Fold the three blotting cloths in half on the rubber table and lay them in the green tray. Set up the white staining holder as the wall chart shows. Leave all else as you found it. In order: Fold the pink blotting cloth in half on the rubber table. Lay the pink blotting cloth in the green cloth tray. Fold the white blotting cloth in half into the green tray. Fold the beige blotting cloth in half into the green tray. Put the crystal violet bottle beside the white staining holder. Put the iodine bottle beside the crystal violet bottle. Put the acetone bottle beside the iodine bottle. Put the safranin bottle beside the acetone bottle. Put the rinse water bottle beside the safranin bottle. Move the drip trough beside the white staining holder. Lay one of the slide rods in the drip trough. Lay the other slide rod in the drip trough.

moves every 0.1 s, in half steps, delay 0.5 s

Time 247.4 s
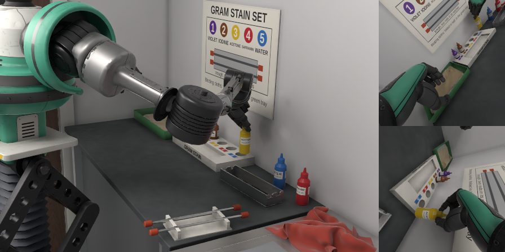C518 R539615596550583525454501589005t515533624i515561625m507545563r490543556l478542551e503574484 L446603674525597500403525498034t515477624i521428625m504428625r487428622l473426609e345595635

R464498574
R476502558500500500500
R490506540
R498510529
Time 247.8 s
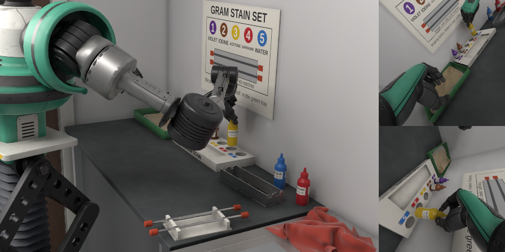C518 R533615610550583525454501589005t515533624i515561625m507545563r490543556l478542551e504579495 L446603674525597500403525498034t515477624i521428625m504428625r487428622l473426609e345595635

R500510524
R500504516
R499500506
hold
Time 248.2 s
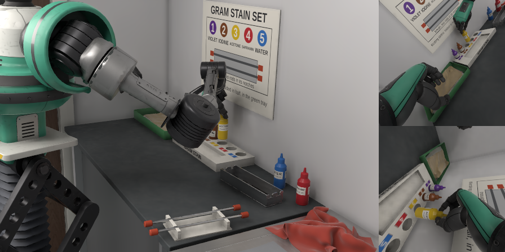C518 R527615625550583524454502589005t515533624i515561625m507545563r490543556l478542551e502584511 L446603674525597500403525498034t515477624i521428625m504428625r487428622l473426609e345595635

hold
R502504498
R502510498502500502500
R502516498504500501500
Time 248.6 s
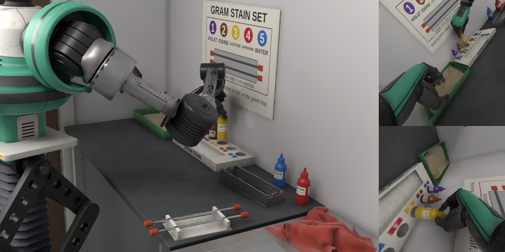C518 R527617629551583524454502589005t515533624i515561625m507545563r490543556l478542551e502584515 L446603674525597500403525498034t515477624i521428625m504428625r487428622l473426609e345595635

R502514498504500501500
R502512498
R502510500
R500510500
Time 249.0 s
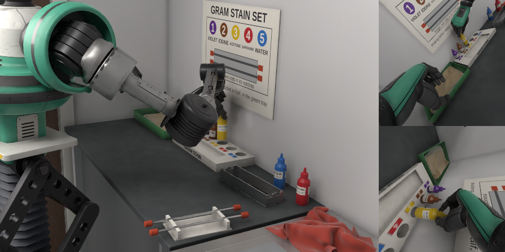C518 R527618628550583525454501589005t515533624i515561625m507545563r490543556l478542551e501585515 L446603674525597500403525498034t515477624i521428625m504428625r487428622l473426609e345595635

R500508500
R500510500
R500514500
R498516500
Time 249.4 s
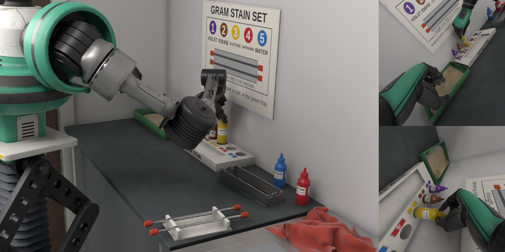C518 R527621628550583527454499589005t515533624i515561625m507545563r490543556l478542551e501586514 L446603674525597500403525498034t515477624i521428625m504428625r487428622l473426609e345595635

R498516500
R500512500
R500508500
hold
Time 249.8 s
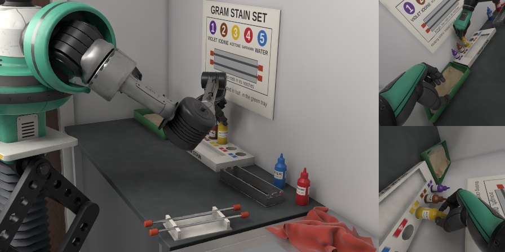C518 R527623628550583527454499589005t515533624i515561625m507545563r490543556l478542551e500587514 L446603674525597500403525498034t515477624i521428625m504428625r487428622l473426609e345595635

hold
R500500498
hold
hold
